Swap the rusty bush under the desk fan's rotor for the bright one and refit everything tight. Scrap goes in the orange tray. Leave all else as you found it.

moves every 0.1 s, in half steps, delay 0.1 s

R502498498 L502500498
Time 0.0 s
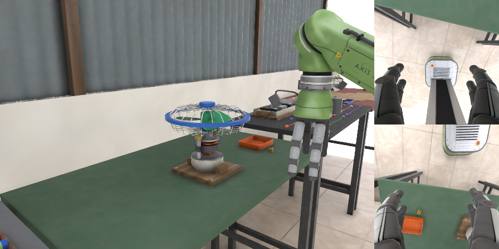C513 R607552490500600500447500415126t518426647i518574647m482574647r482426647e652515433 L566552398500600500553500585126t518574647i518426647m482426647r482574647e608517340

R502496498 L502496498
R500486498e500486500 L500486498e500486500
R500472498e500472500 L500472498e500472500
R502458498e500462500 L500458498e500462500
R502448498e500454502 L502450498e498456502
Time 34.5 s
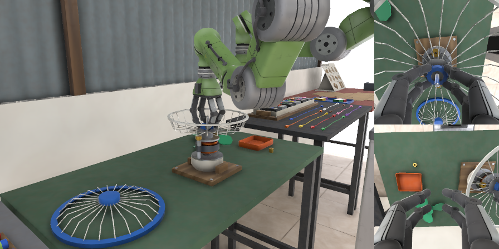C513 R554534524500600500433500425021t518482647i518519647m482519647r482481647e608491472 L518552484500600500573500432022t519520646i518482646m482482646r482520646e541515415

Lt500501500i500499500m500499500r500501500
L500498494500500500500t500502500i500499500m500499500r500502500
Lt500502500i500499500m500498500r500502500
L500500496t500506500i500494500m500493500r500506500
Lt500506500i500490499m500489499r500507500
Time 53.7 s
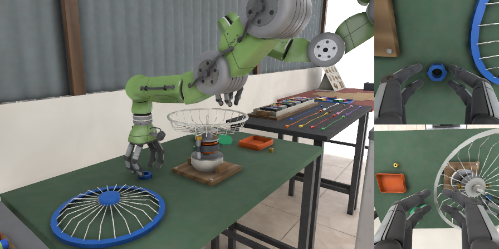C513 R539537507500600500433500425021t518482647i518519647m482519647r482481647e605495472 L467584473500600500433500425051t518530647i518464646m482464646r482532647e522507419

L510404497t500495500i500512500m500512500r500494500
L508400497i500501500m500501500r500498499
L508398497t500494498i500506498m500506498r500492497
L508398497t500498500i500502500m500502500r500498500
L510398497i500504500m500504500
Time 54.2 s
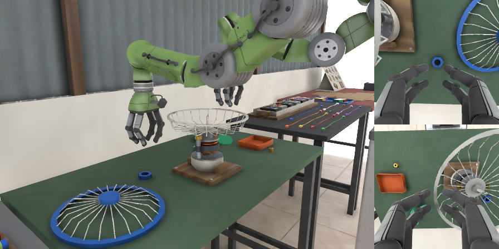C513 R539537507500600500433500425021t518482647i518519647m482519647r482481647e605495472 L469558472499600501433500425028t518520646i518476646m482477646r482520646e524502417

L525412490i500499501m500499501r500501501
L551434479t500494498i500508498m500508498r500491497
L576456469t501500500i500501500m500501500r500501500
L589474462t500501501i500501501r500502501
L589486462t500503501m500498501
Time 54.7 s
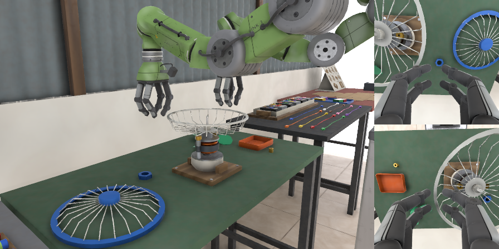C513 R539538507500600500433500425021t518482647i518519647m482519647r482481647e605495472 L479538468499600501433500425018t518516645i518483645m482483645r482514645e530497413

L582492465
L562500474
L529510488
L508516497
L500512500
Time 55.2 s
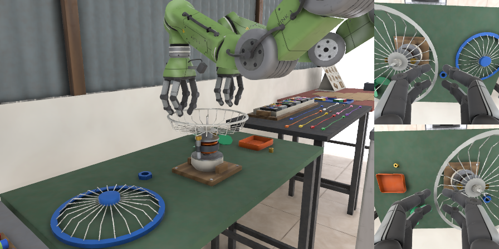C513 R539537507500600500433500425021t518482647i518519647m482519647r482481647e605495472 L497536460499600500433500425022t518519647i518481647m482481646r482518647e541498402

hold
L502500498
hold
hold
hold
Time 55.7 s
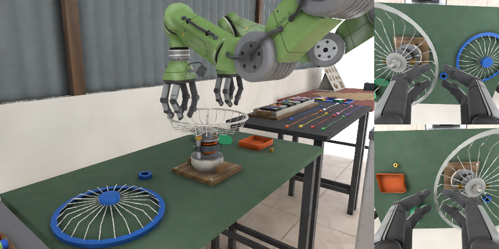C513 R539537507500600500433500425021t518482647i518519647m482519647r482481647e605495472 L497538461500600500433500425022t518519647i518481647m482481646r482518647e541499402

R504516500 L500516498
R506532500 L500532496
R504534498 L502534498500502500500
R502528498t500503500i500497500m500497500r500503500 L502528498t500497500i500504500m500502500r500497500
R502520498t500506500i500495500m500494500r500505500 L502520498t500495500i500506500m500504500r500495500
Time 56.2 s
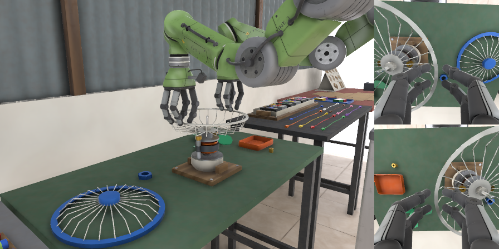C513 R539543507500600500433500426021t518482647i518519647m482519647r482481647e606498472 L497543460500600500433500426022t518519647i518481647m482481646r482518647e542502401

R502514498i500495500r500505500 L502514498i500506500m500504500r500494500
Rt500506500i500495500m500494500r500505500 L502506498t500495500i500506500m500504500r500494500
Rt500505500i500495500m500494500r500505500 Lt500495500i500506500m500504500r500494500
Rt500505500i500495500m500494500r500505500 Lt500495500i500506499m500504500r500494499
Rt500505500i500499500m500499500r500505500 Lt500495500i500501499m500499500r500494500
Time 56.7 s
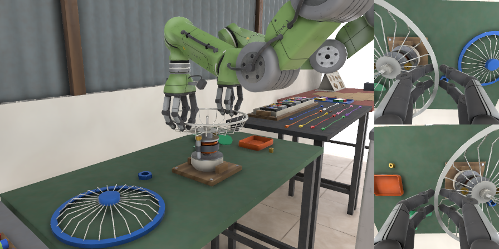C513 R539546507500600500433500425006t518491647i518513647m482512647r482488647e606500471 L497547460500600500433500426007t518511647i518488648m482486647r482510647e542503401

R502500500t500505500m500500499r500505500 L500500498t500495500m500499500r500495500
Rt500500499r500505500 Lt500497500i500501500m500501500r500498500
Rt500503498i500493497m500492497r500504498 Lt500498499i500507498m500507498r500496498
Rt500507497i500487495m500486495r500507496 Lt500496497i500512496m500512496r500492495
Rt500508497i500486495m500486495r500508496 Lt500498498i500508497m500508497r500496497
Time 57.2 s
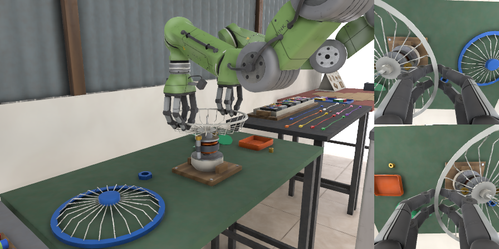C513 R539546507500600500433500425004t518493647i518513647m482512647r482493647e606500471 L497547460500600500433500426000t518506646i518491647m482486647r482505646e542503401

Rr500508496 Lm500508497r500496498
R502496500i500489496m500489496 L500496498t500497499i500506497m500509497r500495498
R502486500 L500486498t500496498i500507496m500510496r500494497
R502474500 L500472498
R502460500 L500458498i500507497
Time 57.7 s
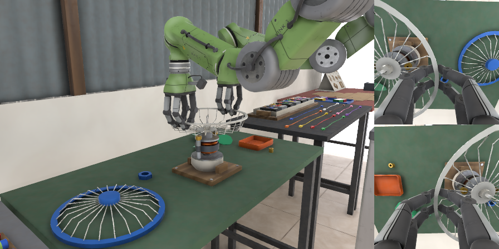C513 R539545507500600500433499425001t518494647i518511647m482509647r482493646e606499471 L497546460500600500433500426000t518506645i518495645m482488646r482504645e542503401

R504450500 L502450498
R502440502 L500442500
R492440507 L492440505
R462460528 L460460526
R433486550 L431486548
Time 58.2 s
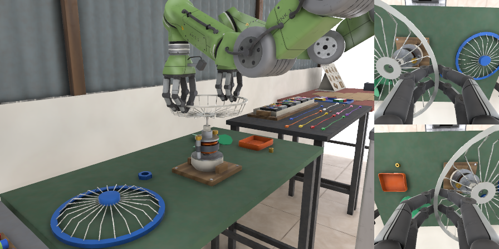C513 R539532508499600500433499425001t518494647i518511647m482509647r482493646e604492473 L496533461500600500433500426000t518505645i518495645m482488646r482504645e540495403

R416500563 L414500561
R412504564 L410504562
R416510563 L414510559e438470562
R424520555e456494527 L422520553e442472554
R437542546 L435542544
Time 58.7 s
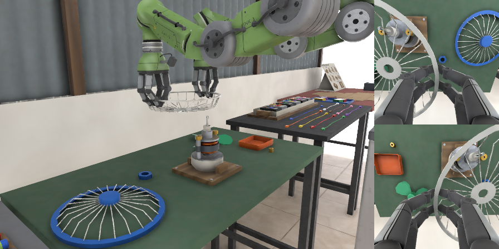C513 R517532523501600499433500425001t518494647i518511647m482509647r482493646e582489486 L475533476501600499433500426000t518505645i518495645m482488646r482503645e524490420

R447566541 L446566537
R454578537 L452580533
R460590531 L458588529
R471596522 L469594520
R483600515 L481600511
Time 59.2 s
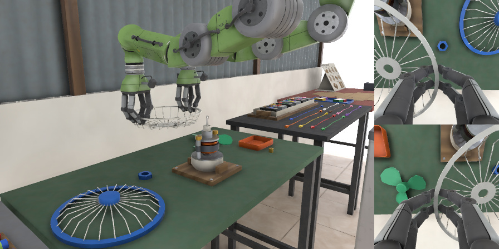C513 R502550533501600499433500425001t518494647i518511647m482509647r482493646e568490494 L460551487501600499433500426000t518505645i518495645m482488646r482503645e513492431

R489600509 L488600507
R494594506 L490594505
R498572504 L494572502
R500546502 L498544498
R502520500 L500520498
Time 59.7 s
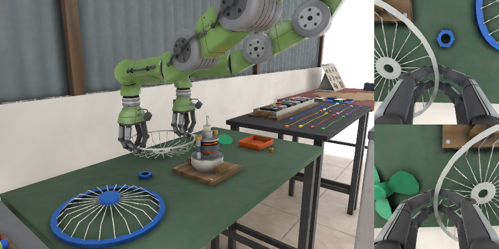C513 R499575536500600499433500425001t518494647i518511647m482509647r482493646e563493498 L456576490501600499433500426000t518505645i518495645m482488646r482503645e508494435

R504506498
L502498496
hold
hold
R502508500 L500506498
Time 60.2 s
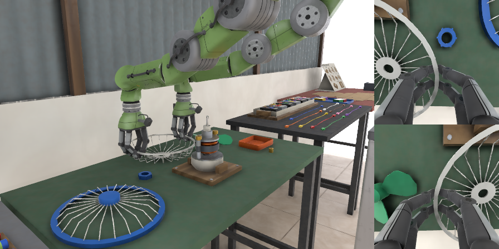C513 R498578536500600499433499425001t518494647i518511647m482509647r482493646e562493498 L456579490500600500433500426000t518505645i518495645m482488646r482503645e508495436

R504516500 L500516498
R504514500 L502514498
R504510500t500506497i500492497m500492497r500506497 L502508496t500497499i500504498m500507498r500496498
R504506498t500502499i500497499m500497499r500502499 L502504496t500499499i500502499m500502499r500498499
R504504498t500499500i500501500m500501500r500499500 L502504496t500501500i500499500m500499500r500501500
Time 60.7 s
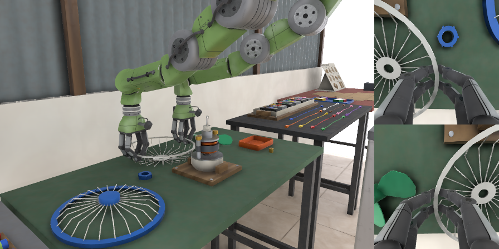C513 R498581537500600499433499425001t518494647i518511647m482509647r482493646e561493499 L456582490500600500433500426000t518505645i518495645m482488646r482503645e507494436

Rt500499500i500501500m500501500r500499500 Lt500501500i500499500m500499500r500502500
Rt500498500i500502500m500502500r500498500 Lt500502500i500499500m500499500r500502500
Rt500498500i500502500m500502500r500498500 Lt500502500i500499500m500498500r500503500
Rt500493500i500505500m500505500r500494500 Lt500506500i500494500m500495500r500508501
Rt500490499i500509499m500510499r500491500 Lt500509501i500490501m500490500r500512501
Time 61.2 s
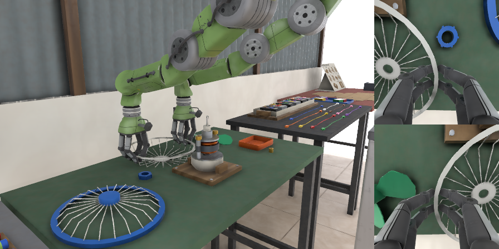C513 R498582537500600500433500425007t518491647i518514647m482512647r482491646e561493499 L456583490500600500433500426000t518508646i518492646m482485646r482506645e507494437

Ri500507500m500507500r500492500 Lt500508501i500490501m500493500
Rt500496500i500503500m500503500 Lt500505501m500498500r500507501
R504496496i500499500 L504496496t500503500m500502500
Lm500504500
R504498498r500499500 Lr500501500
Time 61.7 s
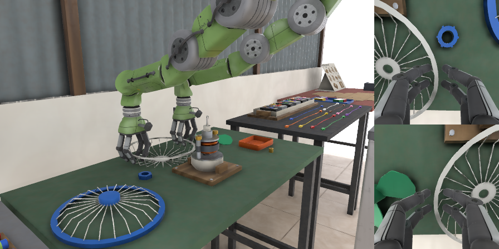C513 R498582537500600500433500425023t518481647i518521647m482520647r482482647e561493499 L456583490500600500433500426020t518518647i518482647m482478646r482518646e507494436

hold
hold
R502476498 L502476498
R502454494t500497500i500502500m500502500r500497500 L502456496t500503500i500497500m500497500r500503500
R505444482500494500500m500503500 L507450490500510500500
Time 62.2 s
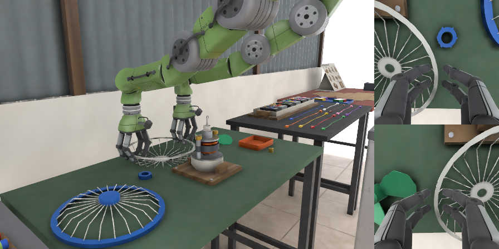C513 R498579537500600500433500426022t518481647i518520646m482519647r482481647e562493498 L456579490500600500433500426022t518519646i518481647m482481646r482519646e507495436

R508446462500486500500i500502500 L513452479500522500500i500497500r500503500
R510446439500476500500 L521454459500540500500
R513448421500468498500 L526458444498556500500
R514448411500464498500 L530460438498564500500
R512446411500464498500 L530460438498566500500
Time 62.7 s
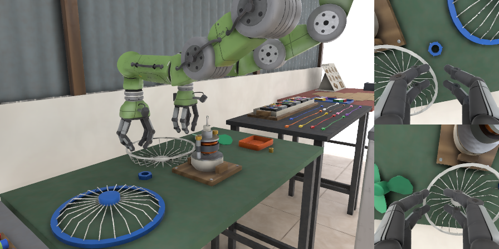C513 R501564522500600500449500414027t518478647i518522647m482522647r482478647e570497489 L461567480499600500412500453028t518522646i518478647m482478646r482522647e515499427

R512448411500464498500 L530460440498566498500
R512448411498464500500 L530460440498566498500
R514450413498464500500 L530460440498566500500
R514452411498462498500 L530460440498568500500
R514462407498462498500 L530460438498568500500
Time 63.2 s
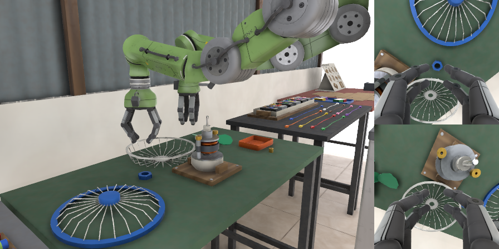C513 R504549496499600500484500401027t518478647i518522647m482522647r482478647e579497476 L469555462499600500402499519028t518522646i518478647m482478646r482522647e527500411

R514478405500462498500 L530460438498566498500
R514500409500462498500 L530460438498566498500
R511518423498468500500 L526464444498562500500
R507524454498482500500 L516478465498540500500
R503520484
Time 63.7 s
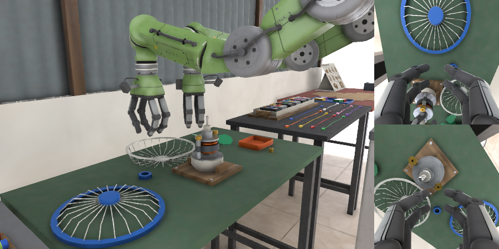C513 R507549475500600500513500401027t518478647i518522647m482522647r482478647e583498470 L475546448499600500424499565028t518522646i518478647m482478646r482522647e536496403

R500512500 L502500500
R502508502
hold
hold
hold
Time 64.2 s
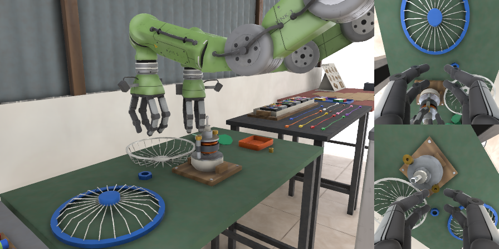C513 R507552475500600500513500401027t518478647i518522647m482522647r482478647e583499469 L476546448500600499426500567028t518522646i518478647m482478646r482522647e536495402

R500518502500498500500
R500536506
R500530506
R502516502t500503500i500497500m500497500r500503500
R502508500t500506500i500495500m500494500r500505500
